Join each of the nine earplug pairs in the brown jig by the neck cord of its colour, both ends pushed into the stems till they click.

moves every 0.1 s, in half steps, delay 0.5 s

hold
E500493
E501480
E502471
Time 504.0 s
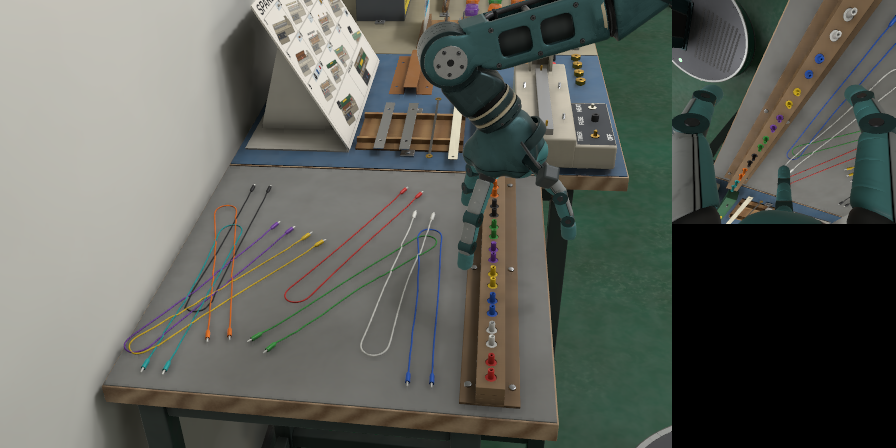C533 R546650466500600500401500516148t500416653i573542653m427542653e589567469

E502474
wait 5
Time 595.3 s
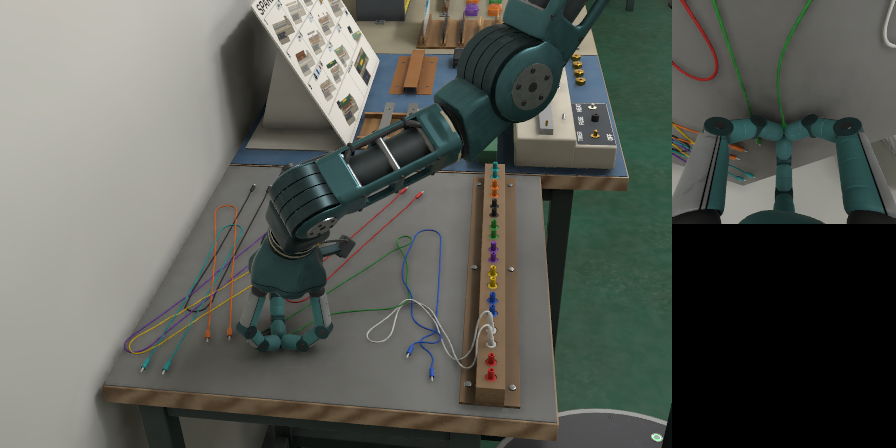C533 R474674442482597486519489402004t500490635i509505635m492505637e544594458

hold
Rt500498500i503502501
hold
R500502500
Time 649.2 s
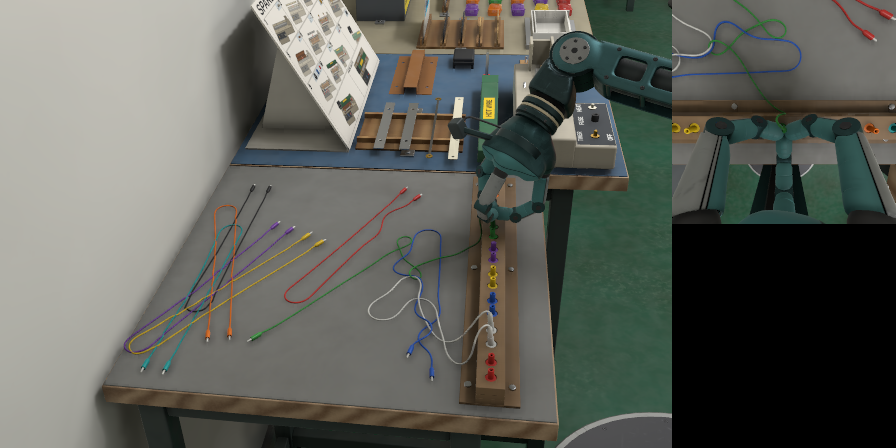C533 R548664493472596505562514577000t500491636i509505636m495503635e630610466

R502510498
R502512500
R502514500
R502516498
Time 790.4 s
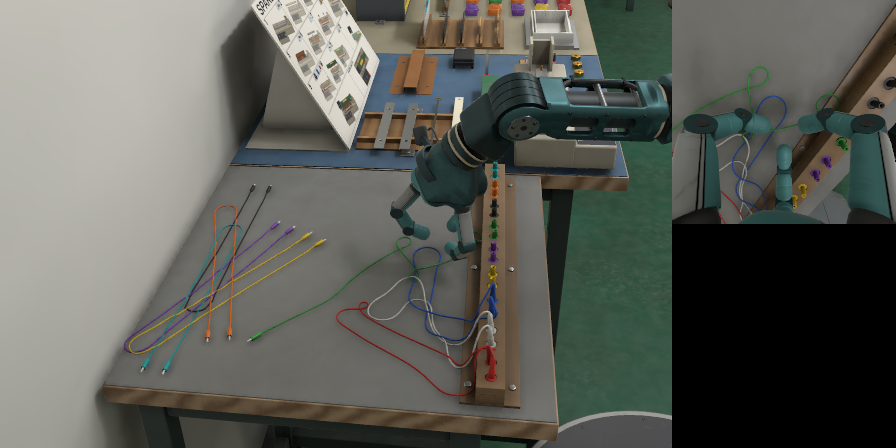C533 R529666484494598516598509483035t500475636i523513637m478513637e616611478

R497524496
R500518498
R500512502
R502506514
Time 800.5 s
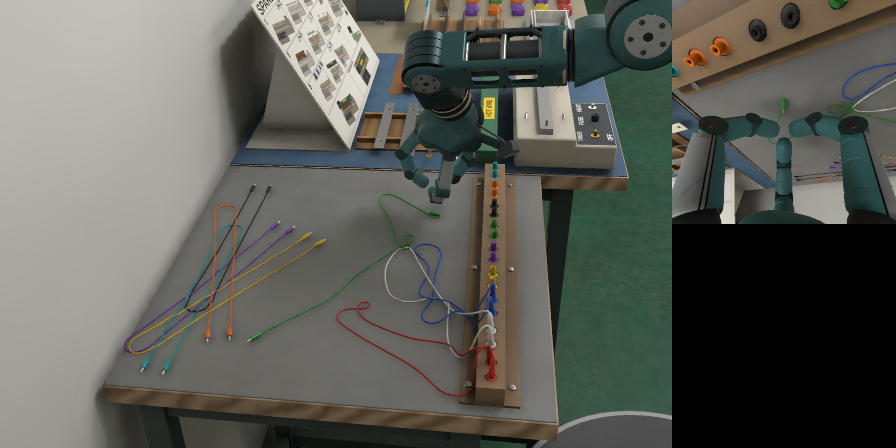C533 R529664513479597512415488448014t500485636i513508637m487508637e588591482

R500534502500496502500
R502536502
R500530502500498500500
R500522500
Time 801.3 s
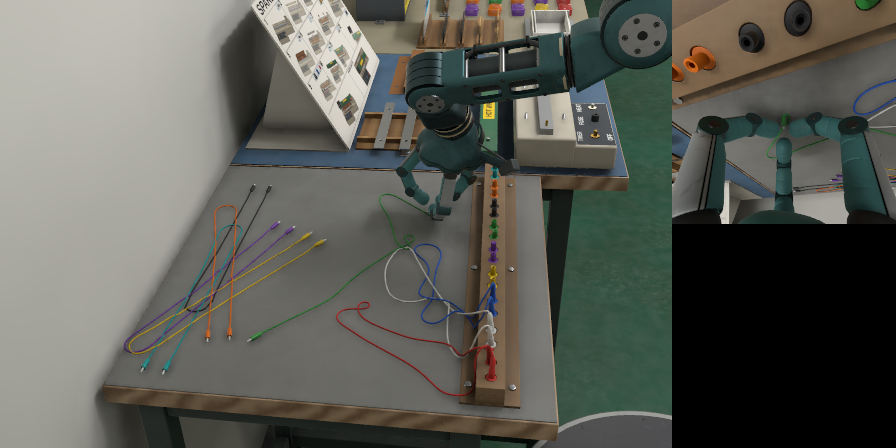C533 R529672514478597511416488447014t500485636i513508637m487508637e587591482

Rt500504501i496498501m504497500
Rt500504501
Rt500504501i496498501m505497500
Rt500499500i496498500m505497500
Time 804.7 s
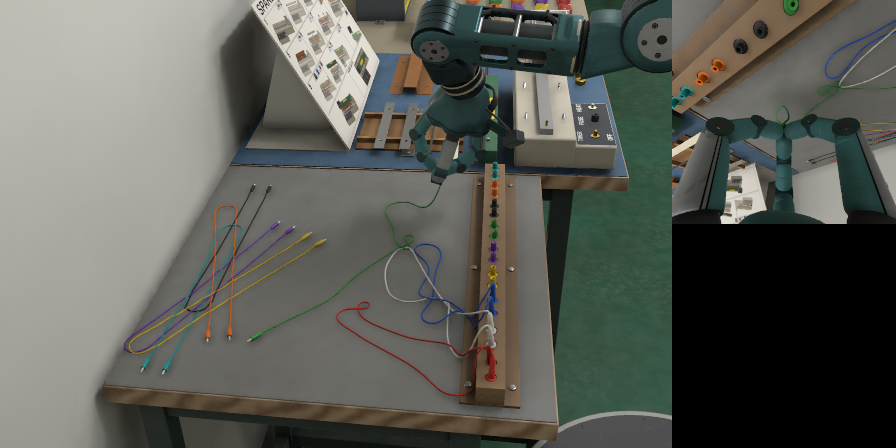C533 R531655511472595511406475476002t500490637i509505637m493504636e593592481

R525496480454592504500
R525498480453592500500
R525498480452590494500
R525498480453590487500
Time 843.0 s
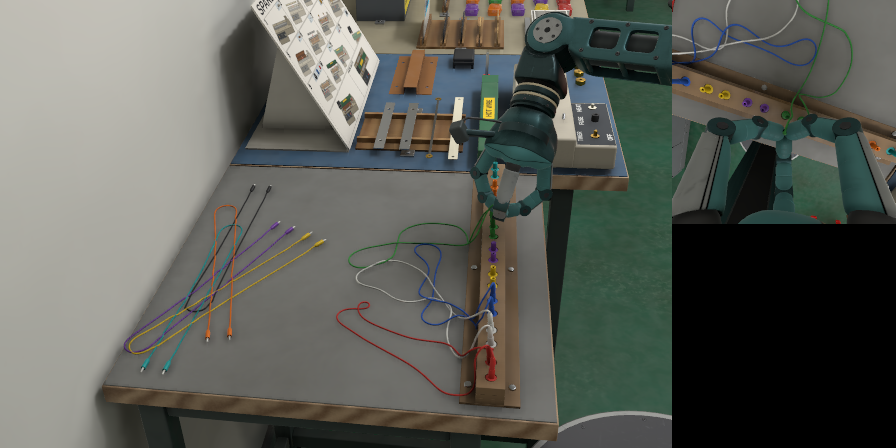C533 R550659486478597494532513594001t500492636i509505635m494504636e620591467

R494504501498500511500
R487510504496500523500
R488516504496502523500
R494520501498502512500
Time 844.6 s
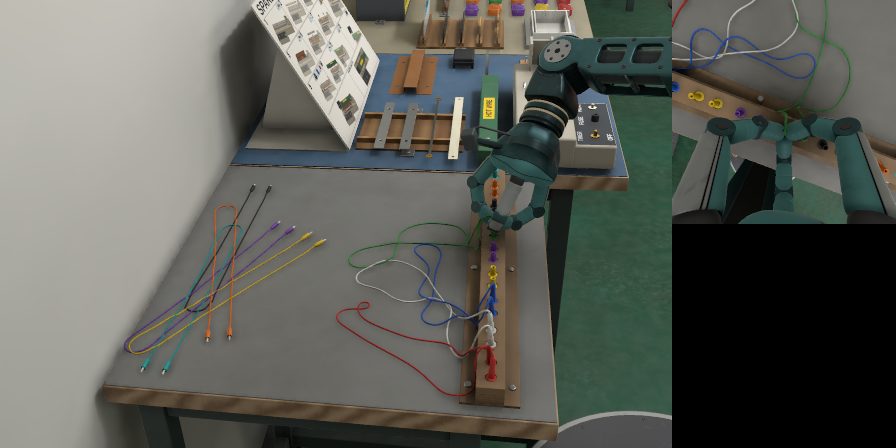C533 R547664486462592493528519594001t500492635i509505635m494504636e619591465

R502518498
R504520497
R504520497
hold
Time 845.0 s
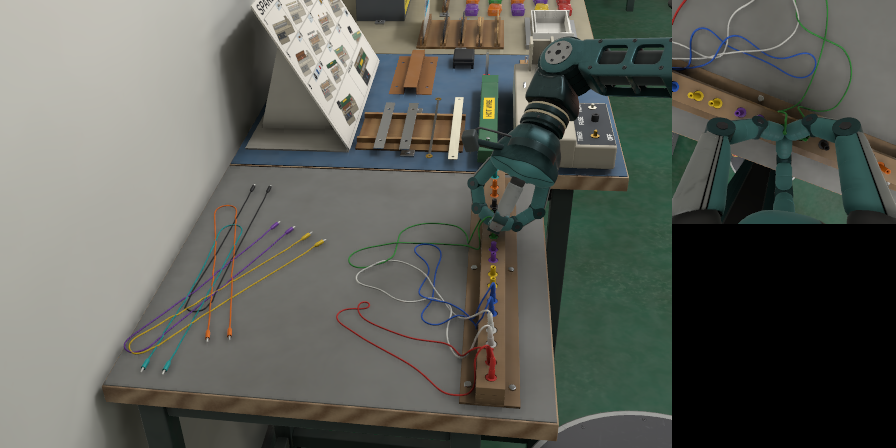C533 R547664486462592493528519594001t500492635i509505635m494504636e619591465

hold
R502514498t500509494i487493490m511494490
R502510498t500502499i497498499m502499499
R502508498t500499500i500500501m499500500
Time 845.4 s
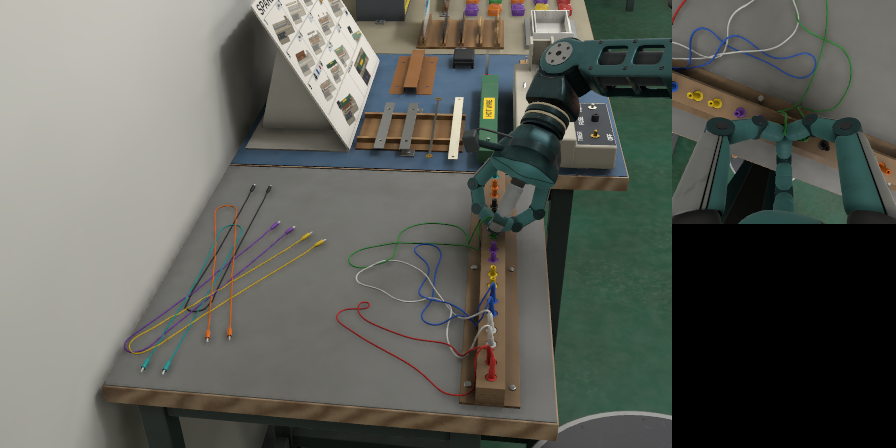C533 R547664486462592493528519594001t500491635i509505635m494503635e619591465

R500506500t500498500i501500500m498501500
R500504500t500498500i501501500m497502500
R498498500501500496500t500498500i502501499
R498494498505500479500t500498500m498501500
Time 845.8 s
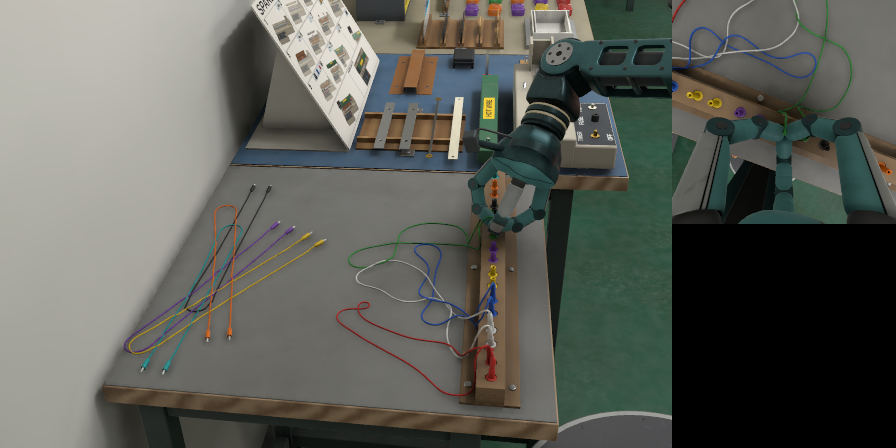C533 R547664486462592493528519594001t500491635i509505635m494503635e619591465

R498492498508498460500t500498500
R496492501510500452500t500499501m497502501
R496494501511500454500t500501502i499499502m501500502
R498496498505500471500t500504502i497498502m503498502
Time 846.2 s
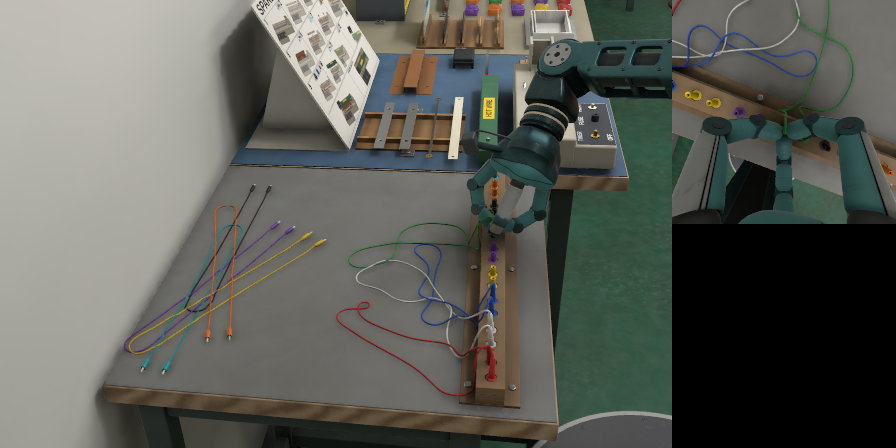C533 R547665486463593492528519594005t500489634i511506636m493504635e619591466

Rt500504501i497498501m504498501
Rt500505500i495497500m505497500
Rt500502498i496498497m503498497
R500500500t500507494i490494491m509495491
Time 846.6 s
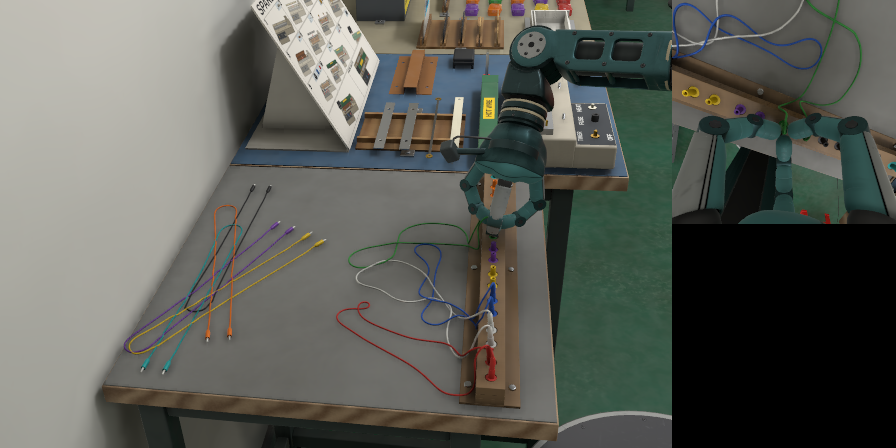C533 R548664486487599498531506595009t500487635i512507635m490506635e616592472

Rt500510491i485491486m513492487
Ri486492488m512493489
hold
R500504500
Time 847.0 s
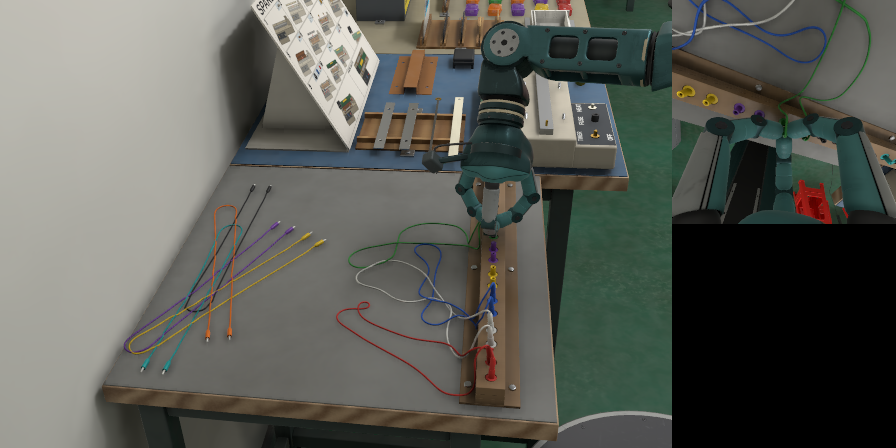C533 R548663486500600500531500595003t500490637i510506637m493504637e612593475

R502508500
R502510500
R504512499t500510492i485491487m513493488
R504514499t500512491i484490486m514492487
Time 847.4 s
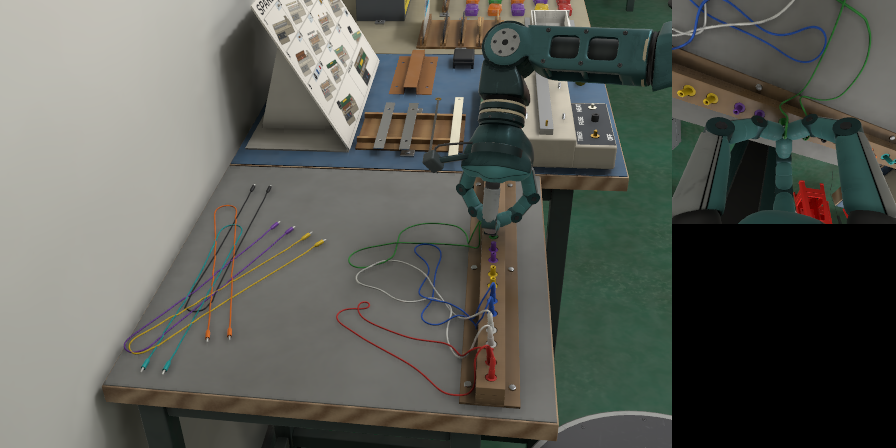C533 R548663486500600500531500595001t500491636i509505636m494503636e612593475

R506516499t500513490i482489484m516491485
R508518497t500514489i481489482m517490484
R506516497
hold
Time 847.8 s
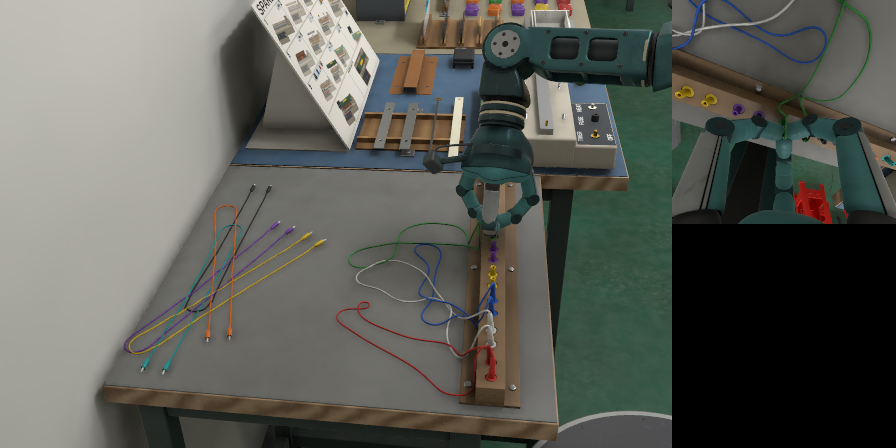C533 R548664486499600500531500595001t500491635i509505636m494503635e611593475

R506514499
hold
hold
R504510499t500510493i485491488m514492488
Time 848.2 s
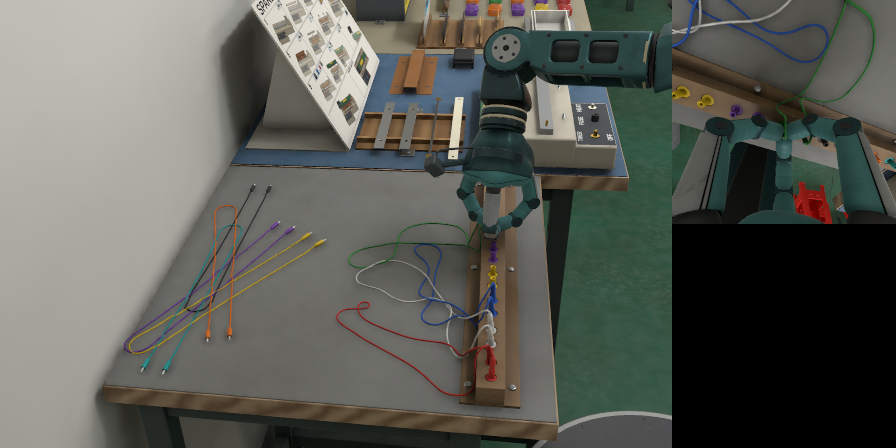C533 R548665486499600500531500595001t500491635i509505636m494503635e612593475

R502506500t500504498i494497497m505497497
R500504500t500499500i500500501m500500501
R500502500t500498500i501501500m499501500
R502500500t500498500i502501500m498501500
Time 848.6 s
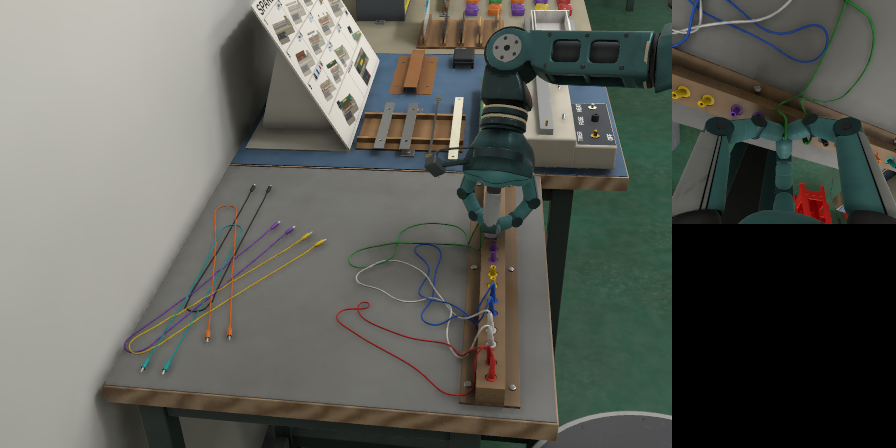C533 R548665486499600500531500595001t500491635i509505635m494503635e612593475

R502494500t500498500m497502500
R500476500t500494500i505503500m493504500
R498458500500498502500t500492501i507504500m491505501
R495446507504484512500t500494501i505503500
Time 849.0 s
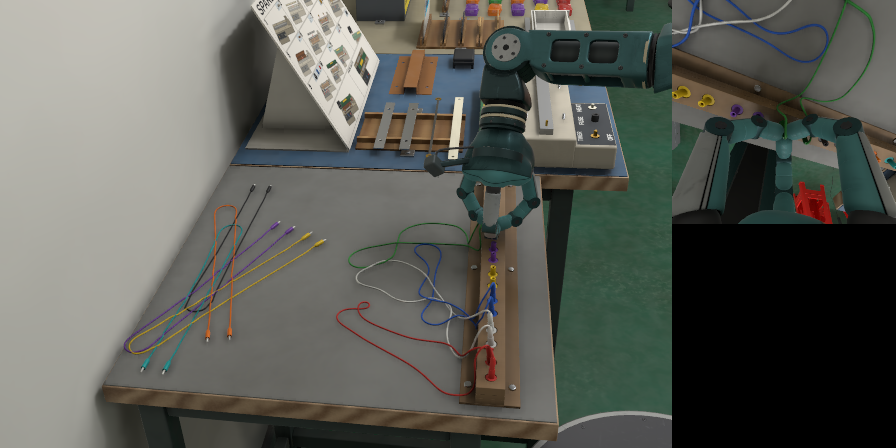C533 R548665486499600500531500595002t500490635i509505636m494503635e612593475

R484446515508468523500t500502501i499499501m499500501
R449464523518444536500
R415486526528426548500t500503500i497498500
R400496523537416551500
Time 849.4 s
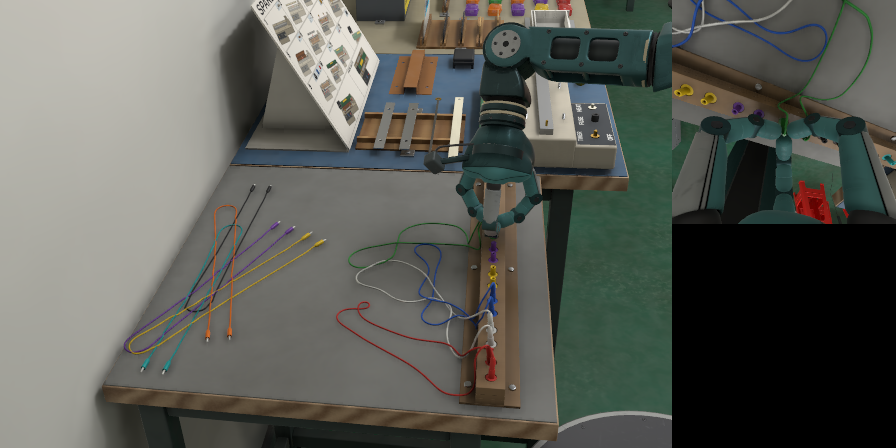C533 R548663486500600500531500595009t500486635i512507636m491505635e612593474

R399498517540414546500
R408494505541412542500
R418492493543410537500
R430492481542408532500
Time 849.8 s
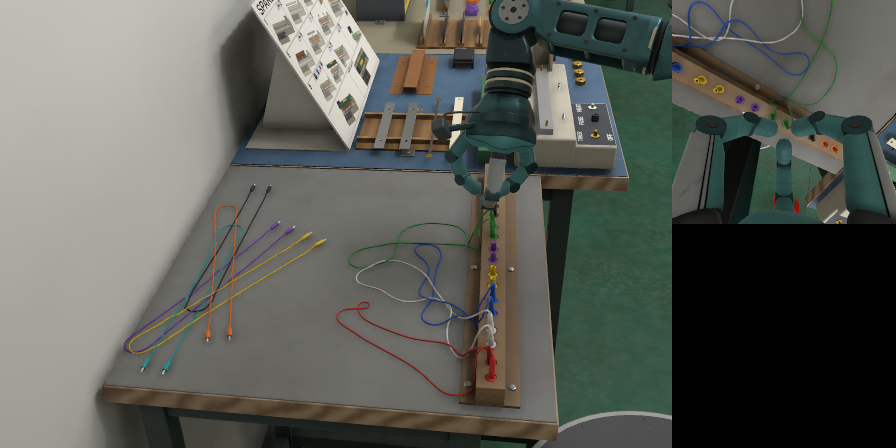C533 R542652490482598505507496600016t500484637i515509637m486508636e613593474

R439492472541406530500
R446492466541406528500
R455494463543406525500
R467500463546408523500
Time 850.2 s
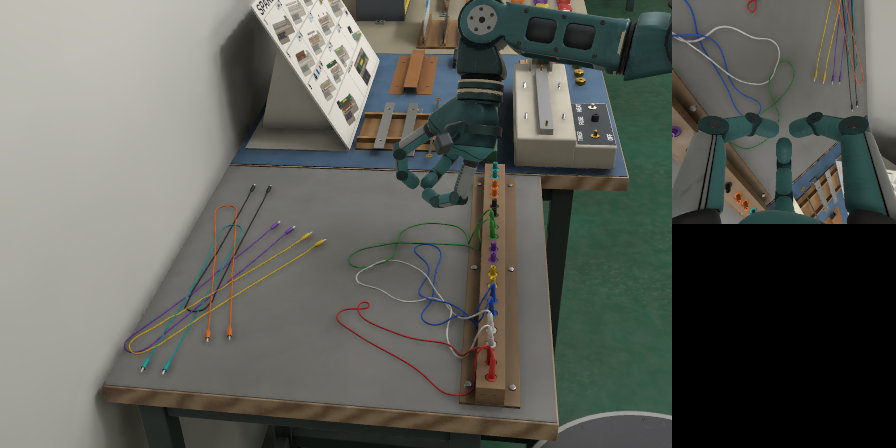C533 R520651493444583507454462580014t500485636i513508636m487508636e605593478

R478506465548408520500
R487510468549408514500
R497514472550408508500
R504516477547406504500
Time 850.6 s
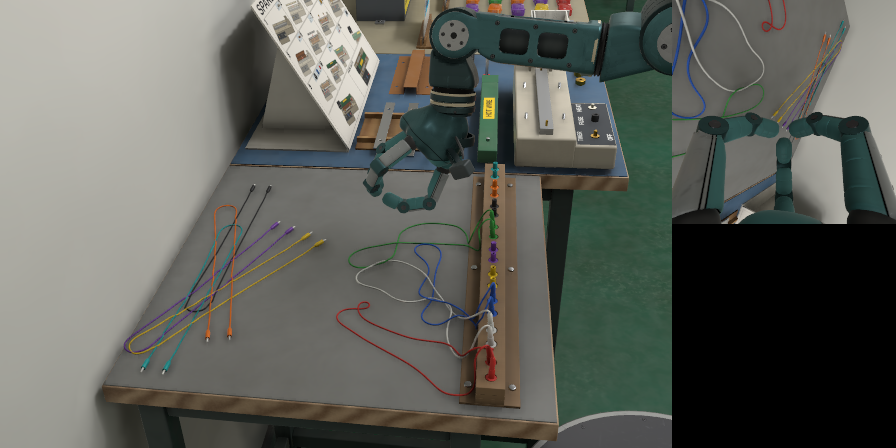C533 R505649487429569485430431519014t500485636i513508636m487508636e597592480

R508518485545404503500
R507518495547406502500
R505516505549406502500
R505512515551408500500
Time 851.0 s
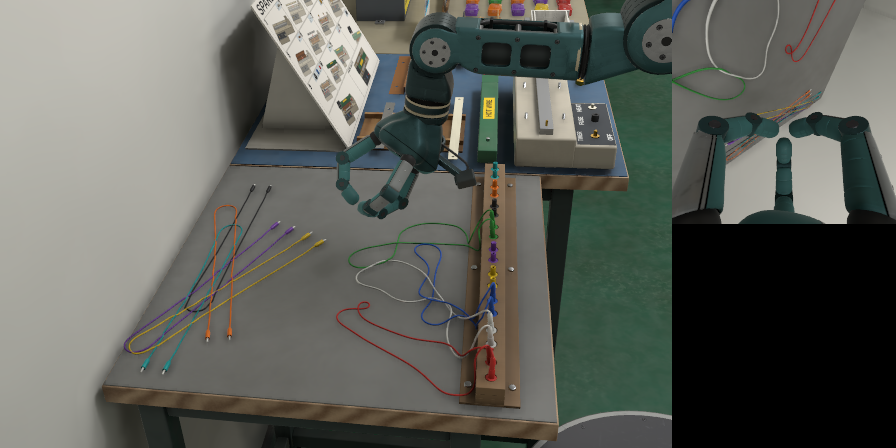C533 R500650479438569461453428449014t500485636i513508636m487508636e592592480

R502508526552410495500
R502508536553410491500
R497506543555412487500
R497504543549418480500
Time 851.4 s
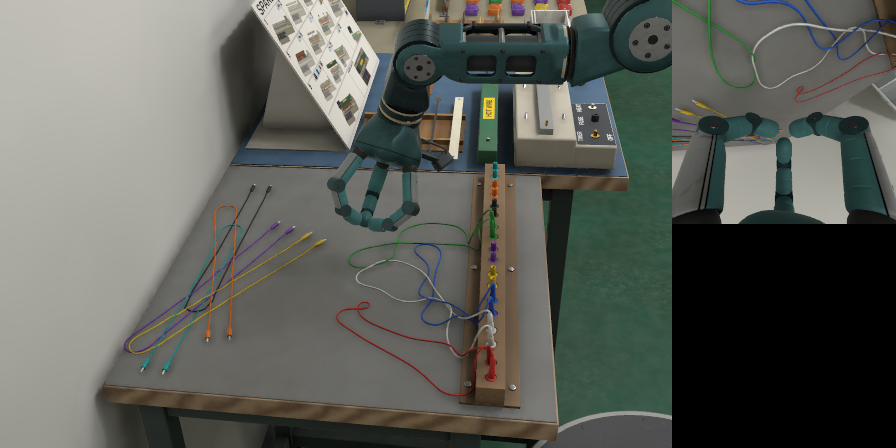C533 R502654475468583454508454412014t500485636i513508636m487508636e587591479

R498504539543428477500
R499508531529446481500
R499510518518466485500
R501506508509484492500
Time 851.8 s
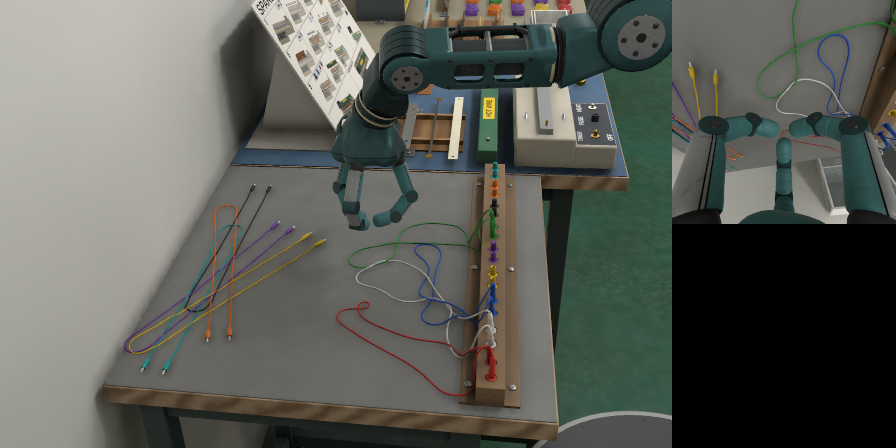C533 R503657482497598478566486427014t500485636i513508636m487508636e582589478

R500502502
hold
hold
B501500500
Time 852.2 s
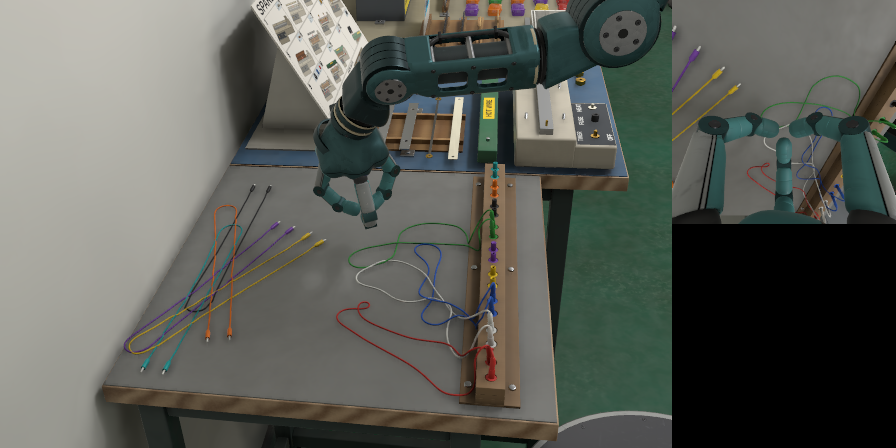C533 R503658491515598513594490467014t500485636i513508636m487508636e576587477

B510500500
B524500500
B535500500
B535500500
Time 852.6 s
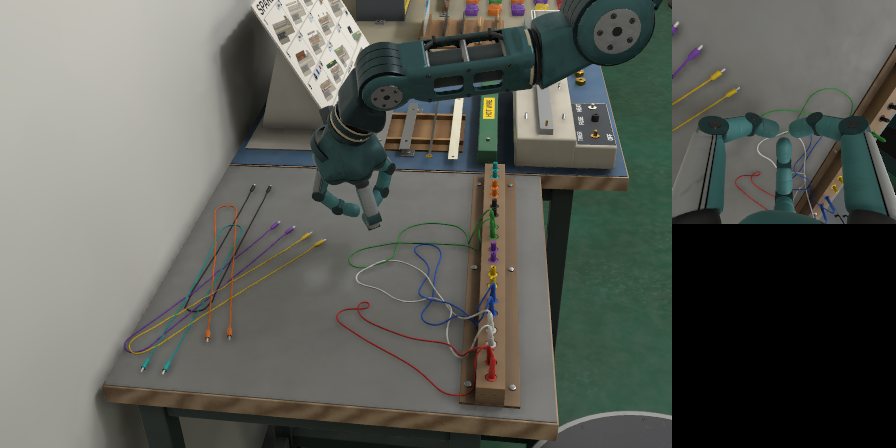C533 R503659492517597518596488474014t500485636i513508636m487508636e575587477

B524500500
hold
hold
R518490497500500502500
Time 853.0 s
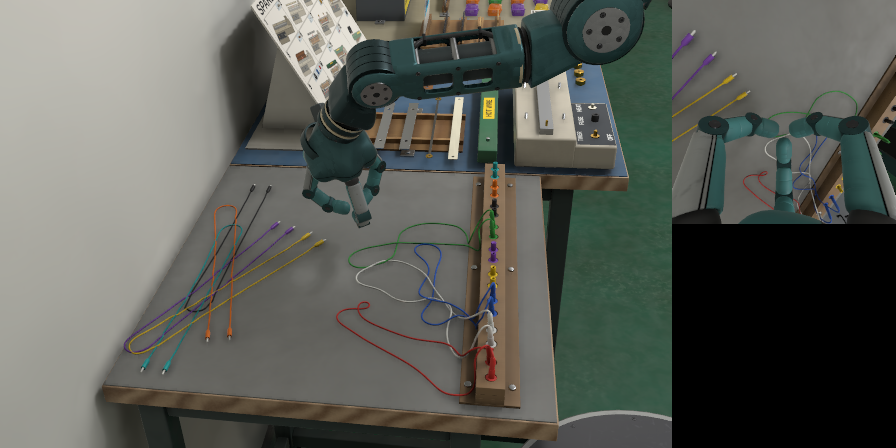C533 R498658493516597518596489474014t500485636i513508636m487508636e570587478

R510494498
hold
hold
hold
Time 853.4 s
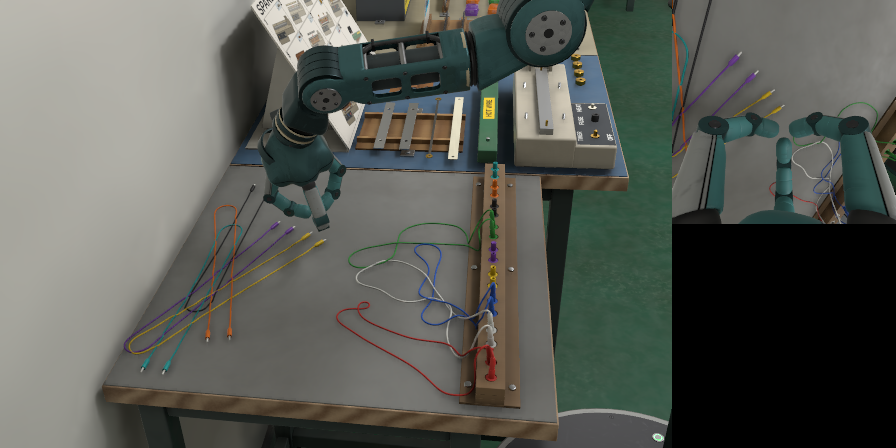C533 R486660495518597518596487474014t500485636i513508636m487508636e560587480

hold
hold
hold
R500512500
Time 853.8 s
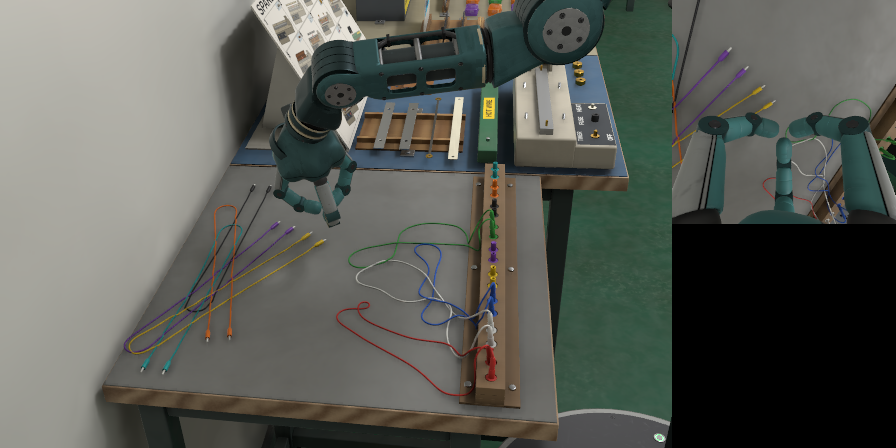C533 R489659494517597518596488474014t500485636i513508636m487508636e560587479

R496526501
R498528500498498500500
R502522500
R504512499
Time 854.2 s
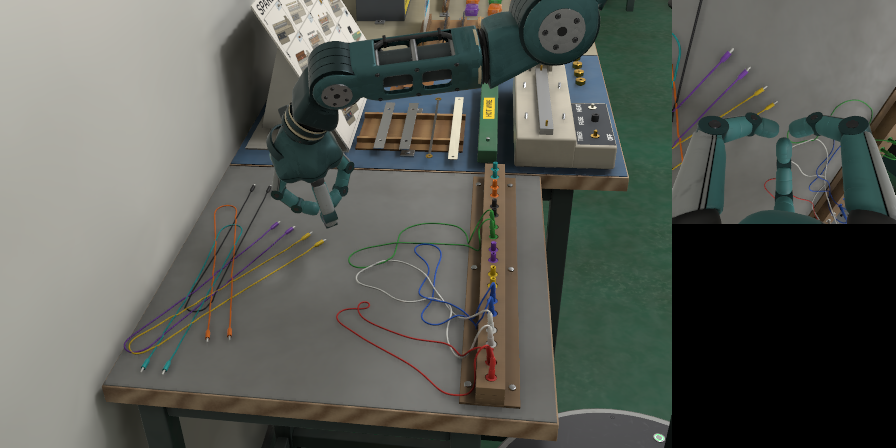C533 R489659494517597518596488474014t500485636i513508636m487508636e560587480

hold
R500500500
hold
hold
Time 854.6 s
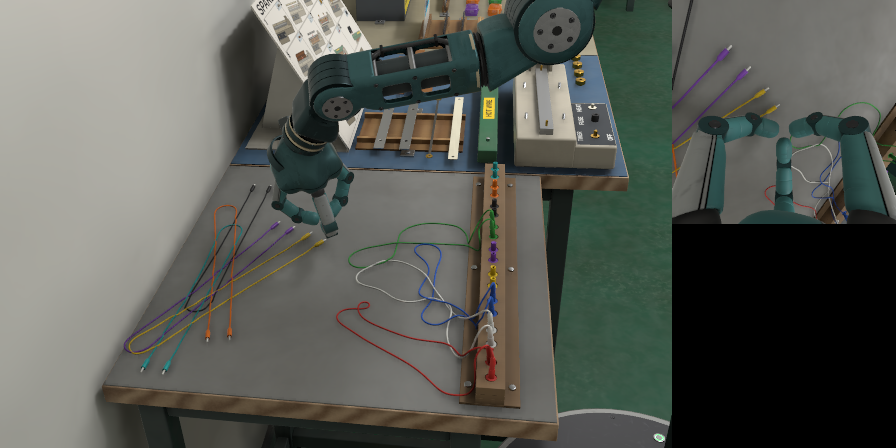C533 R488663494517597517596488474014t500485636i513508636m487508636e559587480

hold
R495516509
R488534516502502500500
R487538516
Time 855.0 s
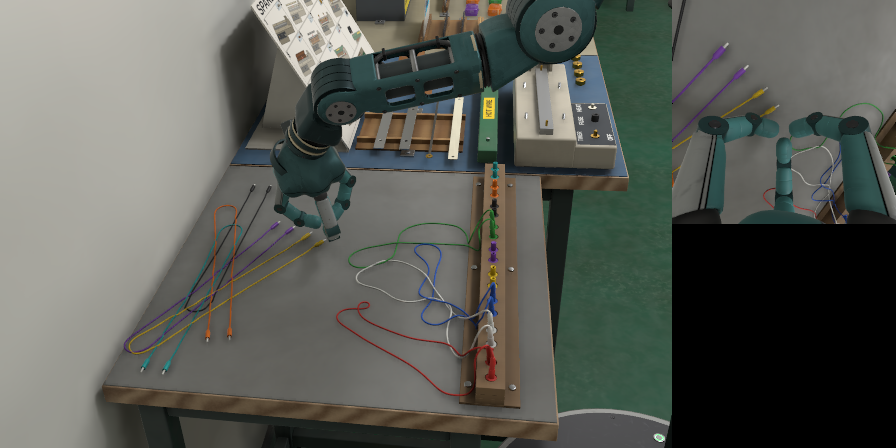C533 R489665494517597517596488474014t500485636i513508636m487508636e559586480

R488534512
R493526507
R500516502
hold
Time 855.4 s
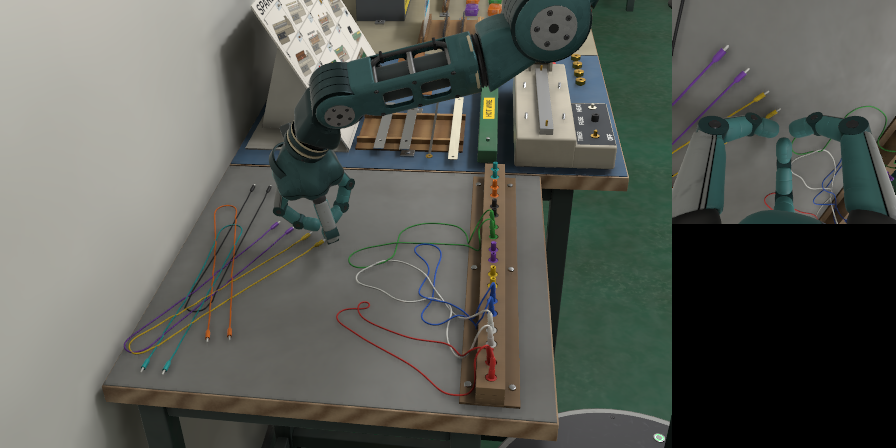C533 R488667496517597517596488474014t500485636i513508636m487508636e558586480

R504504499
Rt500499501
Rt500503501i496498500m504498500
Rt500504501
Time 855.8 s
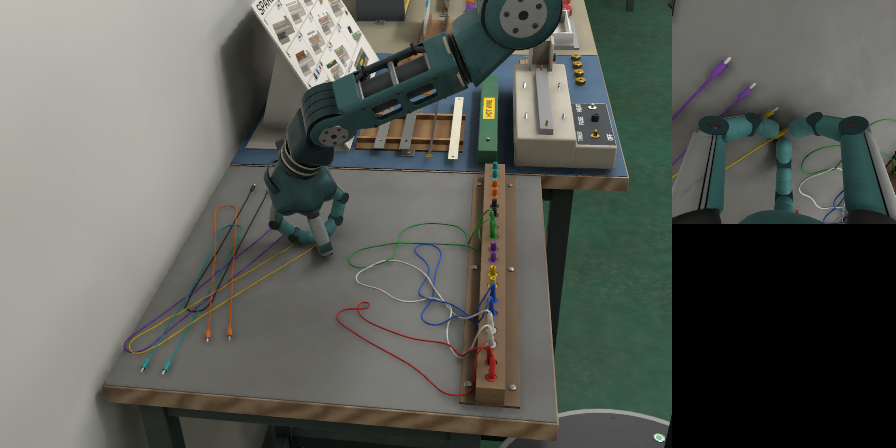C533 R486674498517597518596488473014t500485636i513508636m487508636e550582481

Rt500504500i496498500m504498500
Rt500504500i496497500m499500500
Rt500505500i496498500
R502504502t500499500i496498500
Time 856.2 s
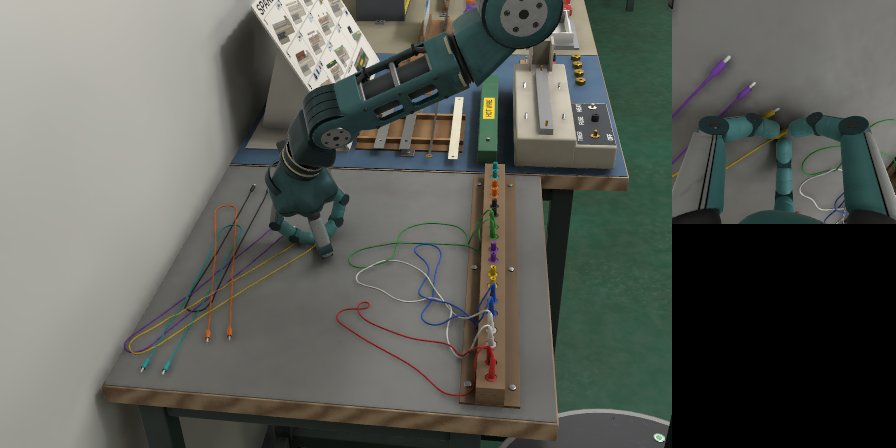C533 R486674498517597518596488474013t500485636i513508636m487507636e550582481

Rt500501499i498499499m503498499
Rt500503497i496498497m506497497
Rt500506496i494497495m508495495
hold
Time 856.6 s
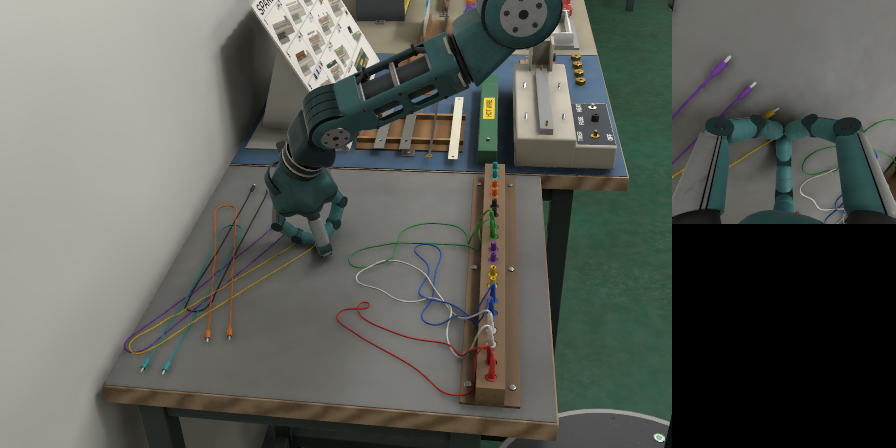C533 R486674498517597518596488474005t500490637i509505636m490506636e550582481

hold
hold
hold
hold
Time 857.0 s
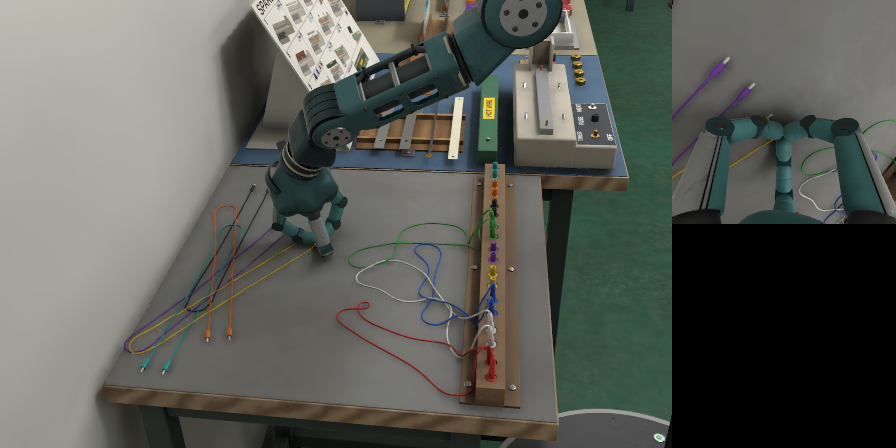C533 R486674498517597518596488473003t500490636i507504636m490506636e550582481

R504496499
R504482499
R500458500t500504498i495497497m506496496
R504438497t500503498i496498498m505497497
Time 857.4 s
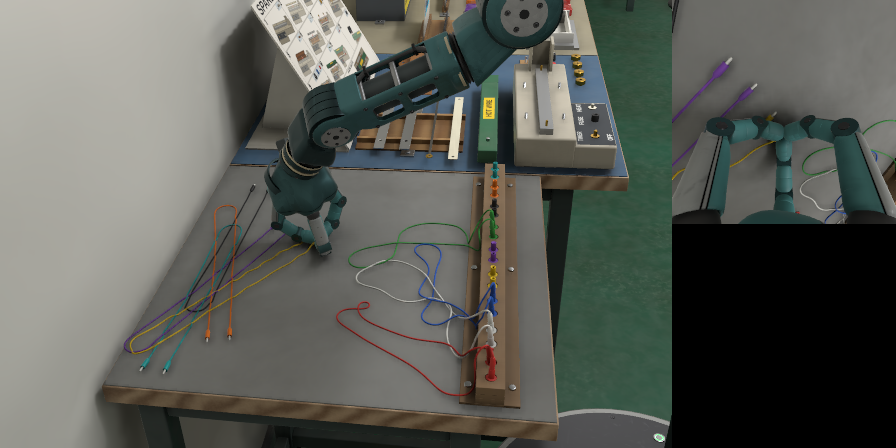C533 R486674498516597518596489473002t500491636i507504635m490506636e550582481

R524428488
R547426476502500498500t500504497i495497496m506496495
R578450459503502495500m507496495
R602480444505500493500t500505497i494497496
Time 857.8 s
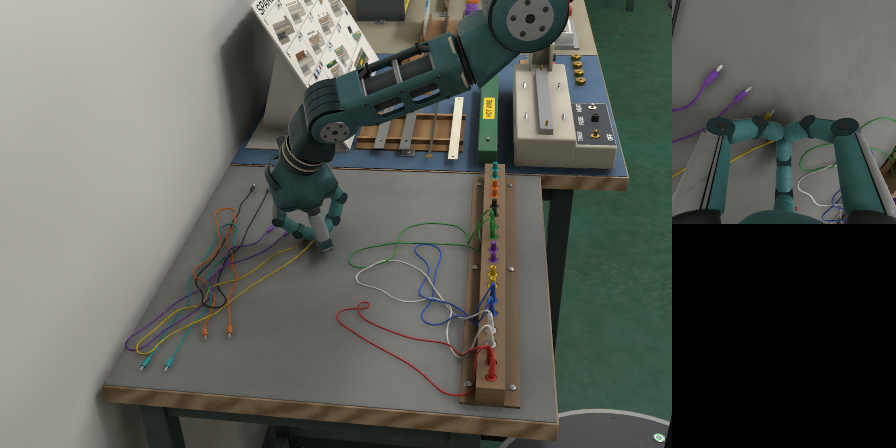C533 R486671498517597518596488473002t500491636i507504635m490506636e552583481

R613496439507500491500
R615496438507500493500
R615496438507502493500
R615498438507502491500
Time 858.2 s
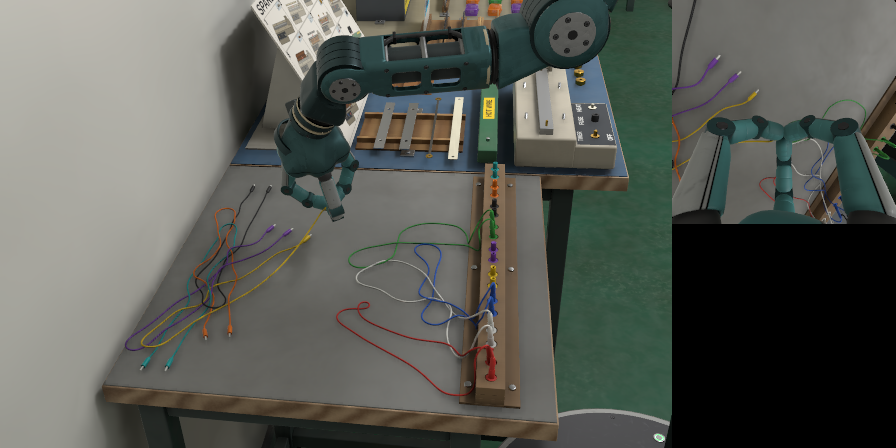C533 R493656494517597518596488473002t500491636i507504635m490506636e563588480

R613498439505500491500
R613496439505500493500
R608496443505502493500
R595500450505502493500
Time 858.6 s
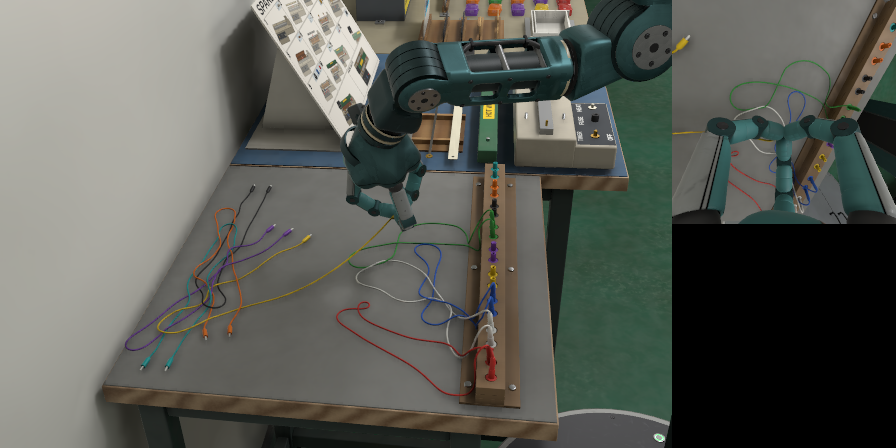C533 R518654481521595523595486473002t500491636i507504636m490506636e584593478

R569510464503500493500
R541516479
R518512489
Rt500503497i496498497m505497496
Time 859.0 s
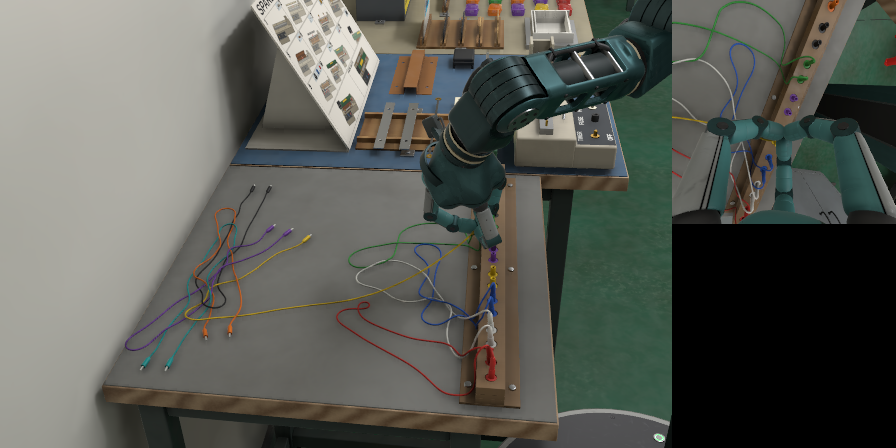C533 R542653468525593527594483472002t500491636i507504636m490506636e598593483

R500502500500502498500
hold
Rm505497497
R489502506
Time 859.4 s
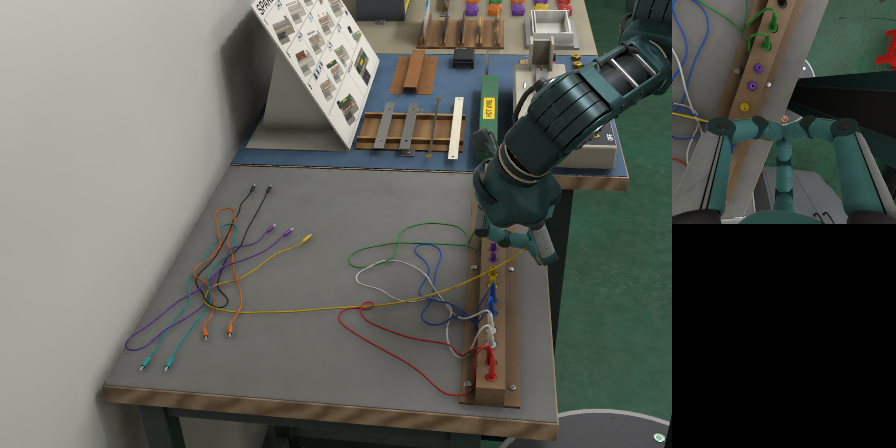C533 R555655461528592529594481472002t500491636i507504636m490506636e600592488

R470508517
R460516525
R458526527
R469532519t500504497i495497497m506496496
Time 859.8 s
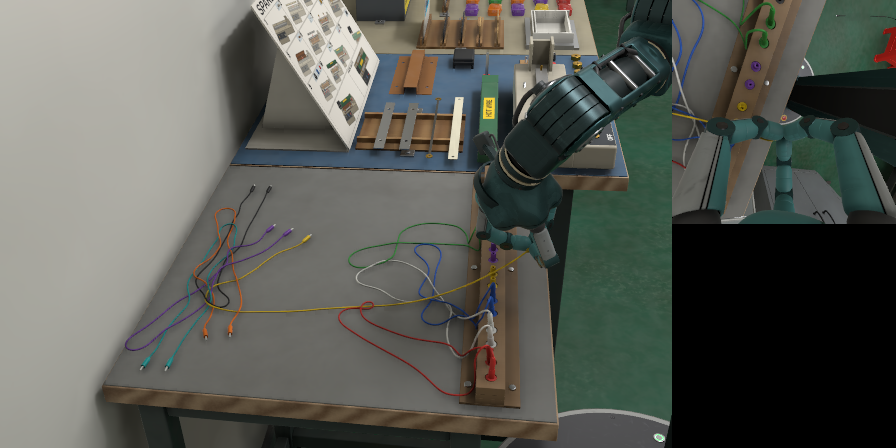C533 R556655461529591529593480471002t500491636i507504636m490506636e600592488

R485534509t500505497i495497496m507496495
R498528502i494497496
R502518500498500500500t500503497i496498497m505497496
R502512500
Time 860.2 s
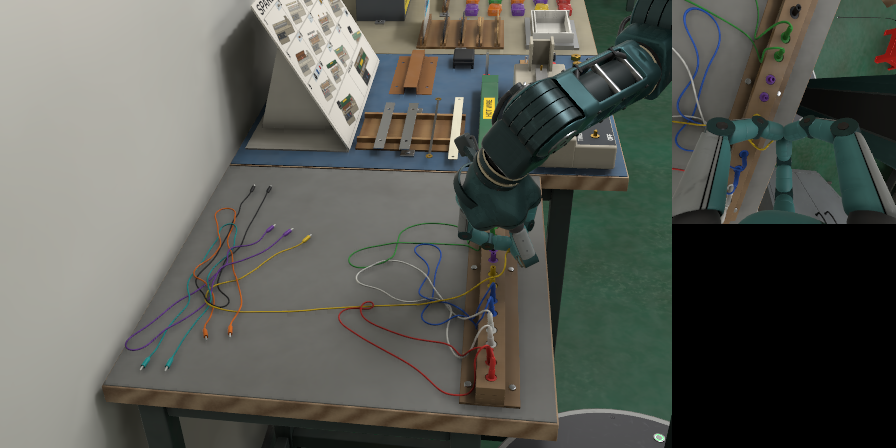C533 R549658465529591529593479470002t500491636i507504636m490506636e599592486

R502514500t500503498m505497497
R500516500t500504498i495497497
R500516500i495497496m506497497
R500516498
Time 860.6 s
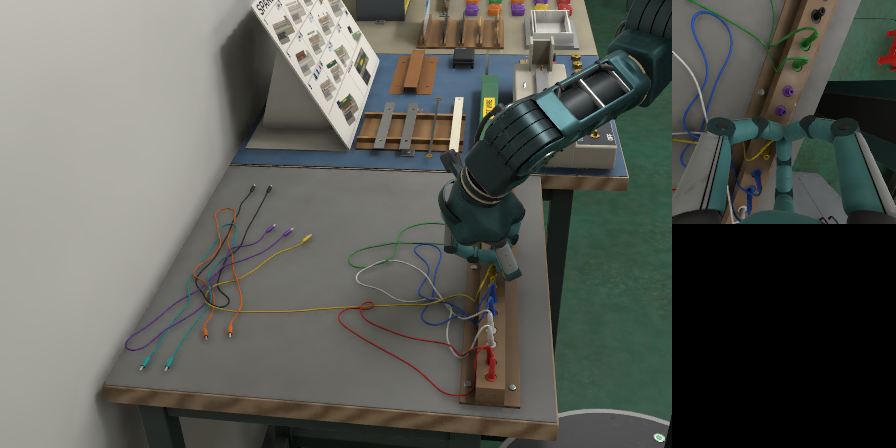C533 R546664467529591529593479471002t500491636i507504636m490506636e597593484

R497510494
R494506491
R492504489
R490502488500500500500
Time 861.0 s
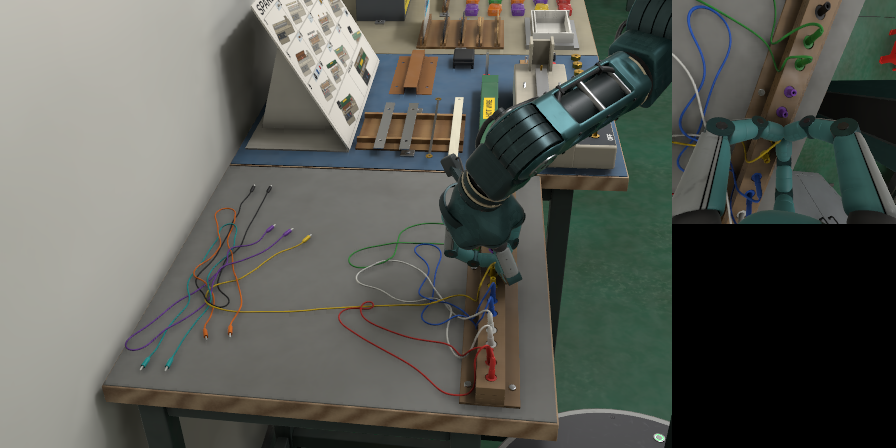C533 R546666467529591528593479471001t500491635i507504635m491505635e597593483

R488502486
R488502488
hold
hold
